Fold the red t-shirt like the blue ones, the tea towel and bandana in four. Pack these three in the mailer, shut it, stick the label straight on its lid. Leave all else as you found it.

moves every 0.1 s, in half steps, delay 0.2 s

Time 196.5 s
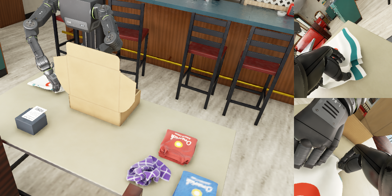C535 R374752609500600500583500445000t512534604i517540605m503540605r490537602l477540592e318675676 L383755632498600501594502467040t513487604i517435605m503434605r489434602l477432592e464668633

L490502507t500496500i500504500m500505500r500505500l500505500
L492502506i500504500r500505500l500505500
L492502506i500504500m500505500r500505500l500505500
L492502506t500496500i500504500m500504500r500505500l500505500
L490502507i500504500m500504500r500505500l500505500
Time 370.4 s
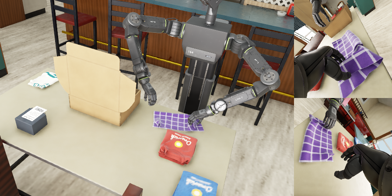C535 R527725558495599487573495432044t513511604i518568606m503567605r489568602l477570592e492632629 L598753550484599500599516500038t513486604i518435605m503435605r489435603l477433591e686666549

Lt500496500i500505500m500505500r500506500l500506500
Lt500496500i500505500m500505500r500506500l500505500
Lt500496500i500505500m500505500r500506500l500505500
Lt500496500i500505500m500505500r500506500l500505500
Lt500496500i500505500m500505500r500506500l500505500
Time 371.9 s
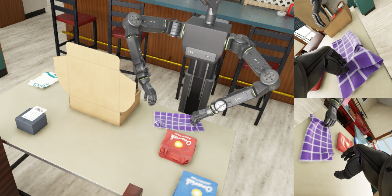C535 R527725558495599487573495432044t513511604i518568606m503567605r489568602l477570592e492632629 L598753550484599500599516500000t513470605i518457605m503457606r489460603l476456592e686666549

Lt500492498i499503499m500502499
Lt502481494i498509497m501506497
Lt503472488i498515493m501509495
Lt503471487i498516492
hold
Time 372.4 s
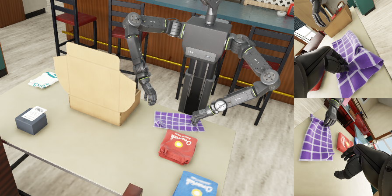C535 R527725558495599487573495432044t513511604i518568606m503567605r489568602l477570592e492632629 L598753550484599500599516500000t512468606i518457606m503459606r489462602l477460592e686666549

Li499516493
hold
hold
hold
hold
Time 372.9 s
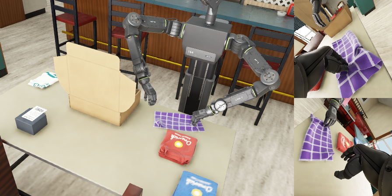C535 R527725558495599487573495432044t513511604i518568606m503567605r489568602l477570592e492632629 L598753550484599500599516500000t512468606i518458605m502460606r489462602l477460592e686666549

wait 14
L501496502
L501494502
L502488504
L502482504499500498500
L503476505501498497500
L504472507
L506470508501496497500
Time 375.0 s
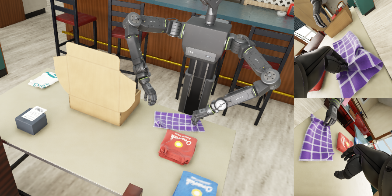C535 R527725558495599487573495432044t513511604i518568606m503567605r489568602l477570592e492632629 L599751551485599500599515500000t512468606i518458605m502460606r489462602l477460592e687665549

L507472510500494496500
L508472512500492496500
L509474513500492496500
L511476512500492496500
L511480512
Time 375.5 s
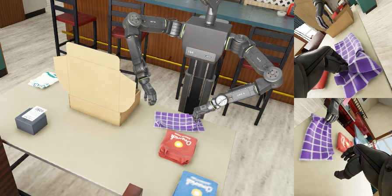C535 R527725558495599487573495432044t513511604i518568606m503567605r489568602l477570592e492632629 L600745552487599500599513504000t512468606i518458605m502460606r489462602l477460592e689662550

L510484511499494498500
L505490511
L504494507
hold
hold
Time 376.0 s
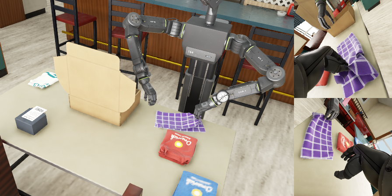C535 R527725558495599487573495432044t513511604i518568606m503567605r489568602l477570592e492633629 L601742554489599499599511508000t512468606i518458605m502460606r489462602l477460592e693662552

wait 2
L503502501
L505506502
L508510503
L508514503
L508512503
L505510502
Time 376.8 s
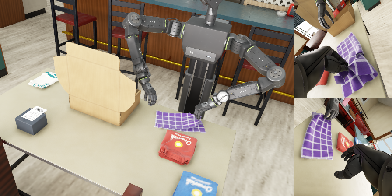C535 R527725558495599487573495432044t513511604i518568606m503567605r489568602l477570592e492632629 L602743554489599499599511508000t512468606i518458605m502460606r489462602l477460592e694663552

hold
hold
hold
L501500502
hold
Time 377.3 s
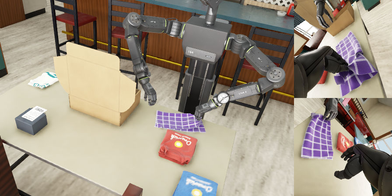C535 R527725558495599487573495432044t513511604i518568606m503567605r489568602l477570592e492632629 L603745554489599499599511508000t512468606i518458605m502460606r489462602l477460592e694664553

hold
L505498502t504472488r500499500
L510496502t503482493i499507497m501500498r499493501l497494502
L513494503t501504499i500486502m500485501r498479502l496482503
L513492504t501522499i500475501m501472500r500473501l500474501
L515492503t501527499i499473499m501473499r500476500l502477499
L515492503m502483498r502488498l502485498
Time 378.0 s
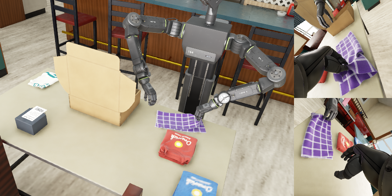C535 R527725558495599487573495432044t513511604i518568606m503567605r489568602l477570592e492632629 L604744554489599499599511508009t513470605i518448607m502448607r488445604l474445594e695663553

L515494503t500510499m501492499r501492498l501490498
L513494504
L513494504l501497499
L513492503
L510494502i500501500
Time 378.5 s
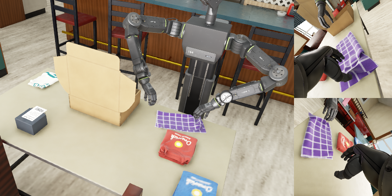C535 R527725558495599487573495432044t513511604i518568606m503567605r489568602l477570592e492633629 L607743554489599499599511508050t513492604i517429605m503429605r489430602l476428592e697662554

hold
hold
hold
L503494501501500497500
L504488498
L504474491500500496500
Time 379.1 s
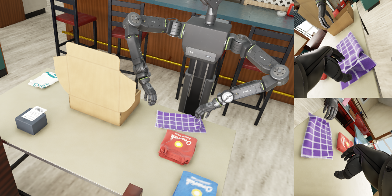C535 R527725558495599487573495432044t513511604i518568606m503567605r489568602l477570592e492633629 L608742554489599499599511508050t513492604i517430605m503429605r489429602l477427591e699660555

L504462487501500493500
L506450481502500490500
L507442478501500488500e494446492
L508442476501500488500e504454498
L507448478501500488500e505470502
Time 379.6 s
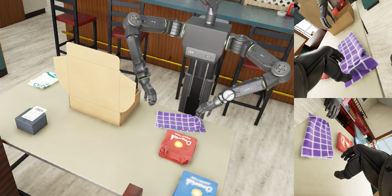C535 R527725558495599487573495432044t513511604i518568606m503567605r489568602l477570592e492632629 L610736552493600500599507508050t513492604i517430605m503429605r489429602l477427591e698652553

L506460486e506482504
L504470491e506490504
L503482496501500497500e504498503
hold
hold
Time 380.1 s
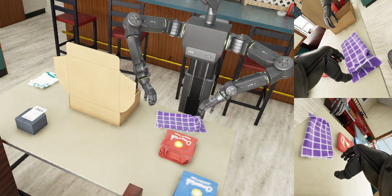C535 R527725558495599487573495432044t513511604i518568606m503567605r489568602l477570592e492632629 L611728548499600500600501508050t513492604i517430605m503429605r489429602l477427591e700648554

hold
hold
L499504503t500494500i500505500m500506500r500505500l500506500
L500508504m500510500
L499518507500498500500i500505500m500505500r500505500l500506500
L497528508500496500500t500496500i500505500m500505500r500505500l500505500
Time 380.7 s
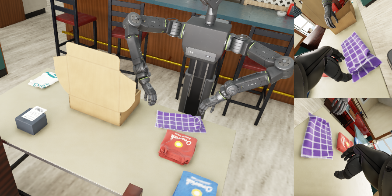C535 R527725558495599487573495432044t513511604i518568606m503567605r489568602l477570592e492632629 L611727548500600500600500508042t513488604i517433605m503434605r489433602l477432592e700648554

L495538512500494500500t500496500i500505500m500503500r500505500
L495546512498492501500t500496500m500503500
L495550512498492501500i500501500
L495552512498492501500t500490498i500505499m500503499
L495552512500492500500t500499500i500501500m500501500
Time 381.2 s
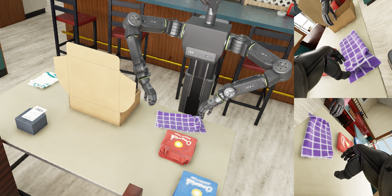C535 R527725558495599487573495432044t513511604i518568606m503567605r489568602l477570592e492632629 L610735549500600500599500512031t513483604i517439605m503439605r489439602l477437592e698654553

L494552510500492500500m500499500
L495554507i500498501
L494552505m500499500
L496550505
L497542504
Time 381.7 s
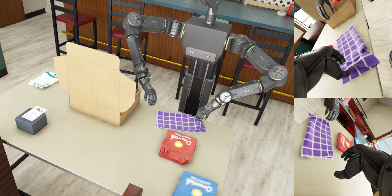C535 R527725558495599487573495432044t513511604i518568606m503567605r489568602l477570592e492632629 L609746551500600501599500516029t513481604i517439605m503439605r489439602l477437592e696663553

L497532504
L499522503
hold
hold
hold
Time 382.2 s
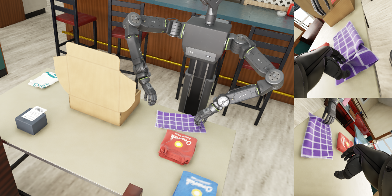C535 R527725558495599487573495432044t513511604i518568606m503567605r489568602l477570592e492632629 L608752551500600501599500516030t513482604i517439606m503439605r489439602l477437592e694667553

hold
Lt500495500i500506500m500505500r500505500l500505500
hold
Li500506500m500505500r500505500l500505500
Lt500496500i500506500m500505500r500505500l500505500
Lt500497500i500506500m500505500r500505500l500505500
Lt500497500i500506500m500505500r500505500l500505500
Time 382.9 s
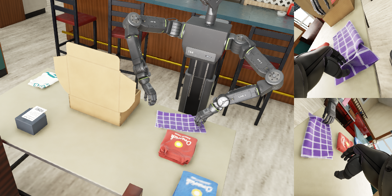C535 R527725558495599487573495432044t513511604i518568606m503567605r489568602l477570592e492633629 L608752551500600500599500517019t513477604i517445606m503444605r489444602l477442592e694668554

Lt500496500i500507500m500505500r500505500l500505500
Lt500496500i500507500m500505500r500505500l500505500
Lt500496500i500507499m500505500r500505500l500505500
Lt500496500i500508498m500506500r500505500l500505500
Lt499496500m500506500r500505500l500505500
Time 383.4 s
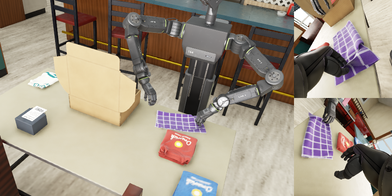C535 R527725558495599487573495432044t513511604i518568606m503567605r489568602l477570592e492632629 L608752551500600500599500517006t513472604i517455606m503452605r489451602l477450592e694668554

Lt499495500m500506500r500505500l500505500
Lt500494500m500506500r500505500l500505500
Lt500493500r500505500l500505500
Lt500491499
Lt501489497i500506498m501504498
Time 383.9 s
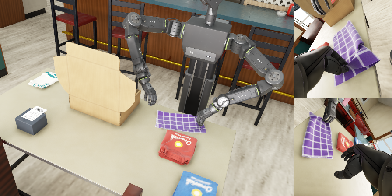C535 R527725558495599487573495432044t513511604i518568606m503567605r489568602l477570592e492633629 L608752551500600500599500517000t512470606i518458605m503460606r489459602l476457592e694668554

Lt502482493i499510496m501506497
Lt503476490i498513494m501507496
hold
hold
hold
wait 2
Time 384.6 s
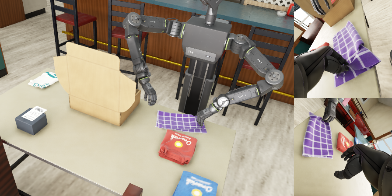C535 R527725558495599487573495432044t513511604i518568606m503567605r489568602l477570592e492632629 L608752551500600500599500517000t513468606i520459605m504461606r489461602l476460592e694668554

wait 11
L499498503500500496500
L499496503501500493500
L498492501502500486500e472480481
L498488501503500479500
L496486500505500470500
L496484500506500463500
L494488501507500461500
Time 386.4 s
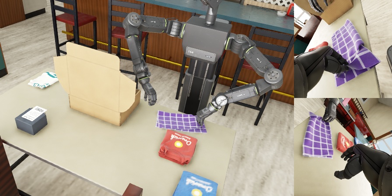C535 R527725558495599487573495432044t513511604i518568606m503567605r489568602l477570592e492632629 L608751551510599502598490517000t513468606i520459605m504461606r489461602l476460592e689664550

L495492503506500459500
L495494503506500459500
L496496502506500459500
L496498500507500461500
L494500501507500461500
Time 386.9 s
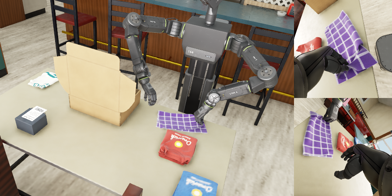C535 R527725558495599487573495432044t513511604i518568606m503567605r489568602l477570592e492632629 L608749551534594506593466516000t513468606i520459605m504461606r489461602l476460592e679660545

L494500501507500461500e415490487
L494500501507500461500
L494498501506500463500
L494498501505500466500
L495500503504500473500
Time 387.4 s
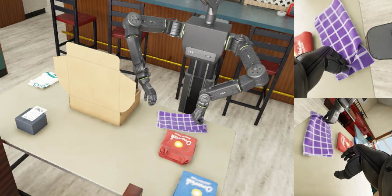C535 R527725558495599487573495432044t513511604i518568606m503567605r489568602l477570592e492632629 L607749551558581510580441514000t513468606i520459605m504460606r489461602l476460592e663657542

L498500501503500483500
L498500501502502490500
hold
hold
hold
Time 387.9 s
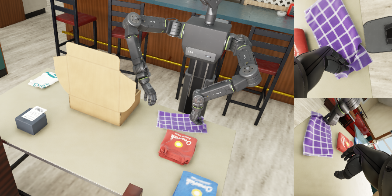C535 R527725558495599487573495432044t513511604i518568606m503567605r489568602l477570592e492632629 L607749551569571512570429512000t513468606i520459605m504460606r489461602l476460592e654658542

hold
hold
L503498501
L504500500
hold
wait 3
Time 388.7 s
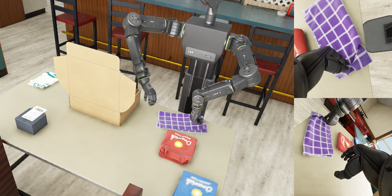C535 R527725558495599487573495432044t513511604i518568606m503567605r489568602l477570592e492632629 L607749551570571512570429511000t513467606i520459605m504460606r489461602l476460592e653658542

L499498498
L498498496
L495500491
L495500489
L491502487
L491500487
L492500488
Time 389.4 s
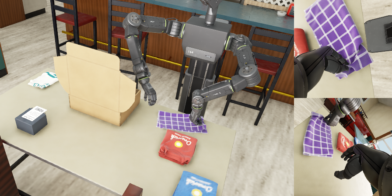C535 R527725558495599487573495432044t513511604i518568606m503567605r489568602l477570592e492632629 L606749549570571512570429511000t513467606i520459605m504460606r489461602l476460592e653658542

L495500491
hold
hold
hold
hold
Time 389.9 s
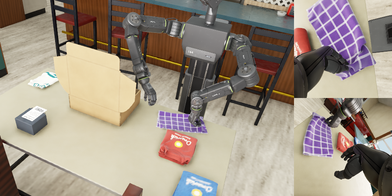C535 R527725558495599487573495432044t513511604i518568606m503567605r489568602l477570592e492632629 L604750547570571512570429511000t513467606i520459605m504460606r489461602l476460592e651659542

L505496502
L507492501t501486494i497505497m500500498r500494501l498495501
L510488502t500505499i498490501m499488501r499485501l498483502
L510486502t499520499i499477501m500476500r500476501l500474500
L511486504t500524499i499479500m500474499r500479500
L511488504i499481499r501487499l502487499
L511488504t500509500i499491499m500492499r501491499l502493499
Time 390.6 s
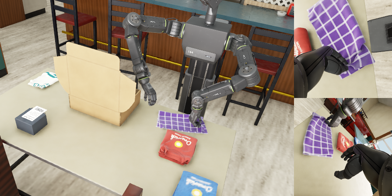C535 R527725558495599487573495432044t513511604i518568606m503567605r489568602l477570592e492632629 L605748547570571512570429511008t513471605i519450606m503450607r488449603l474446594e653658542

L511488504t500502500
L511486504i500499500
L511488504
L508490503
hold
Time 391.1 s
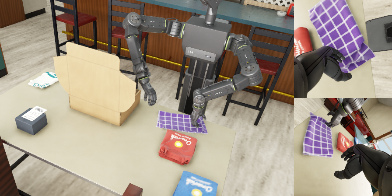C535 R527725558495599487573495432044t513511604i518568606m503567605r489568602l477570592e492632629 L607746547570571512570429511044t513489604i518432605m503432605r490432603l477431592e655656542

hold
hold
hold
L498494501499500503500
L498486501497500508500
L494472501497500515500
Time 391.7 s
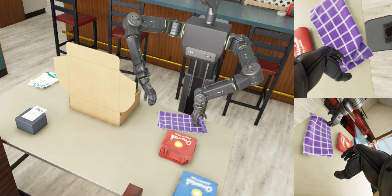C535 R527725558495599487573495432044t513511604i518568606m503567605r489568602l477570592e492632629 L608745547570571512570429511044t513489604i518432605m503432605r490432603l477430592e656656542

L492462502496500522500e538476499
L494454501496500531500e552472501
L498450501496500536500e564470503
L504450503495500538500
L506450504495502538500
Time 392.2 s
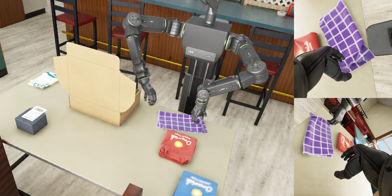C535 R527725558495599487573495432044t513511604i518568606m503567605r489568602l477570592e492632629 L606738547558581509580441513044t513489604i518432605m503432605r490432603l477430592e664651542

L508454503494502541500
L512456501494504541500
L513460500494504541500
L518462500495504538500
L520466499495502538500
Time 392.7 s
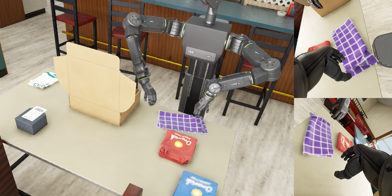C535 R527725558495599487573495432044t513511604i518568606m503567605r489568602l477570592e492632629 L606729547533594505593466514044t513489604i518432605m503432605r490432603l477430592e681648545

L523470497495502538500
L526476498497502538500
L526482498497502533500
L521488498498502526500
L517492498497502517500
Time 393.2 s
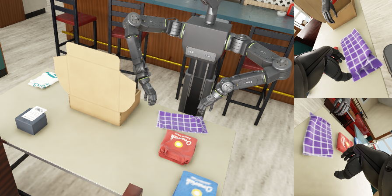C535 R527725558495599487573495432044t513511604i518568606m503567605r489568602l477570592e492632629 L610724546508600501599492512044t513489604i518432605m503432605r490432603l477430592e698649553

hold
hold
hold
hold
hold
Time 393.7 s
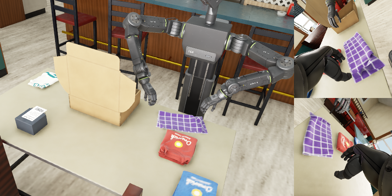C535 R527725558495599487573495432044t513511604i518568606m503567605r489568602l477570592e492632629 L612723546500600500599500512044t513489604i518432605m503432605r490432603l477430592e703650556

hold
hold
L500500504
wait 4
R503496501497502499500
R507488496493504495500
R512476492486510489500
R513462486478516484500
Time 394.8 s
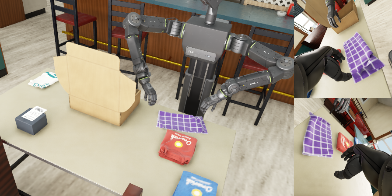C535 R527725558495599486573494432044t513511604i518568606m503567605r489568602l477570592e492632629 L612723546500600500599500512044t513489604i518432605m503432605r490432603l477430592e703650556

R507448483469524480500
R498434483467534479500e475524562
R483428488466542481500e473528579
R464428500473550487500e474530590
R448438522484554495500e477534599
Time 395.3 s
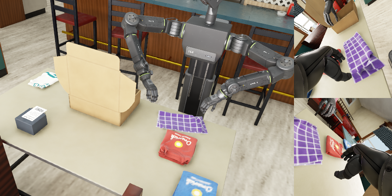C535 R529716554503595470560474425044t513511604i518568606m503568605r489568602l477570592e489635637 L612723546500600500599500512044t513489604i518432605m503432605r490432603l477430592e703650556

R440450546497552499500e483540607
R443466574513546503500e489538611 Le496500497
R457480596526534502500e496536612
R477490613536520500500e503532606
R500496623541506497500e509528601
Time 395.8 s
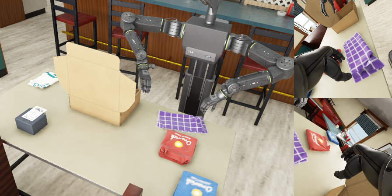C535 R518705560494593464530468410044t513511604i518568606m503568605r489568602l477570592e484641657 L612723546500600500599499512044t513489604i518432605m503432605r490432603l477430592e703650556

R519496625544494493500
R531494619541484493500
R537490604534480492500
R536490585527480491500
R530490559518482491500
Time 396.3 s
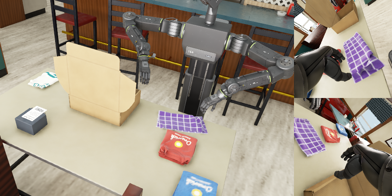C535 R520704587496600492530494405044t513511604i518568606m503568605r489568602l477570592e487647680 L612723546500600500599500512044t513489604i518432605m503432605r490432603l477430592e703649556

R518494536
hold
R504498507
hold
L501498502
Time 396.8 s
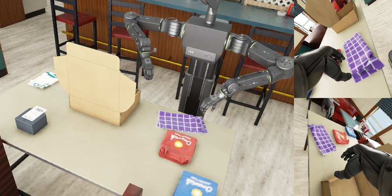C535 R523703595500600500537500407044t513511604i518568606m503568605r489568602l477570592e488648685 L612723546501600500599499512044t513489604i518432605m503432605r490432603l477430592e703649556

hold
Lt500502500i500498500m500498500r500498500l500498500
L492500502
L481500503499502503500
L462502506499504503500
L444502508499506503500
L423506512500510500500
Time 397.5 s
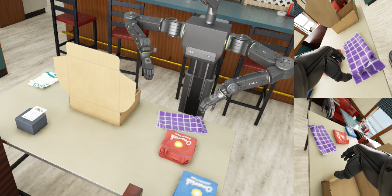C535 R523703595500600500537500407044t513511604i518568606m503568605r489568602l477570592e488649685 L609723546500600500599500511048t513491604i518430605m503431605r490430602l477428592e700650554

L411510514500510500500e409510454
L403516516501512502500e401514456
L401520517499512503500e400514461
L401524517499512503500
L402524519497512504500
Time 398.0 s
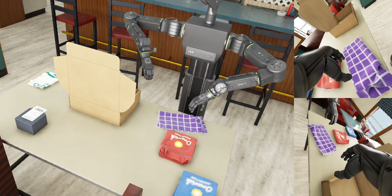C535 R523703595500600500537500407044t513511604i518568606m503568605r489568602l477570592e488648685 L594725548500600501600500505048t513491604i518430605m503431605r490430602l477428592e688651548

L404530519500512504500
L405534521500514504500
L410542521500514504500
L413550519499514503500
L419556521498512505500
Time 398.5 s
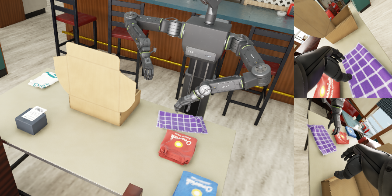C535 R523703595500600500537500407044t513511604i518568606m503568605r489568602l477570592e488648685 L574731552498600501600502496048t513491604i518430605m503431605r490430602l477428592e668656543

L422562519498512505500
L431562519500512504500e416538516
L441556517499510503500e423532517
L457544513499508503500
L471530508
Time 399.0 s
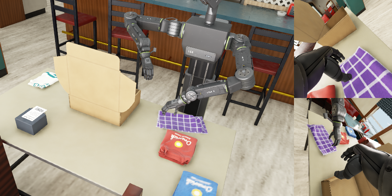C535 R523703595500600500537500407044t513511604i518568606m503568605r489568602l477570592e488648685 L558743556497600501599504487048t513491604i518430605m503431605r490430602l477428592e649664544

L487518505
hold
hold
hold
hold
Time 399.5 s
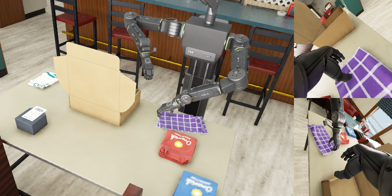C535 R523703595500600500537500407044t513511604i518568606m503568605r489568602l477570592e488649685 L553748557496600501599504484048t513491604i518430605m503431605r490430602l477428592e641668546

hold
hold
L505498502
hold
hold
L503498501
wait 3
L503502501
